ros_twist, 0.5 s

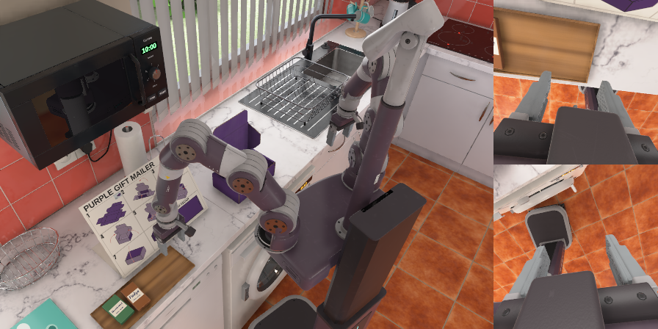R 275 -311 1182, 7 -1 -100, -1 -100 1, 80. L 323 408 1034, 1 -1 -100, 19 -98 1, 66. Base. Camera -424 696 2137, 57 -45 -69, -61 -79 2

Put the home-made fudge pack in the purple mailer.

right_twist: {linear: {x: 0.000, y: 0.001, z: 0.000}, angular: {x: 0.00, y: 0.00, z: 0.00}}
right_gripper: {position: 0.080}
left_twist: {linear: {x: -0.050, y: 0.233, z: -0.020}, angular: {x: 0.00, y: 0.00, z: 0.00}}
left_gripper: {position: 0.066}
cmd_vel: {linear: {x: 0.000, y: 0.000}, angular: {z: 0.000}}
